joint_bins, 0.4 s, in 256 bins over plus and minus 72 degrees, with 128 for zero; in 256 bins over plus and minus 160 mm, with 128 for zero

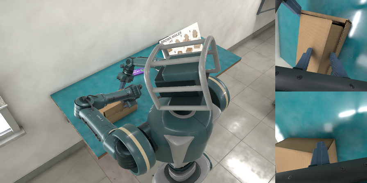R joints 78 15 -108 32 131 -65 5, 621 -128 67, -1 47 -89, 0 -89 -47, 0. L joints 85 5 -108 96 49 -77 11, 479 -46 118, 54 1 -84, -84 1 -54, 47. Torso joints 443. Base. Camera -276 452 1128, 54 -44 -71, -63 -78 0

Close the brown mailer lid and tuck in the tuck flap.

128 128 129 127 128 127 127 93 123 126 141 104 169 125 93 153 128 128 128 128
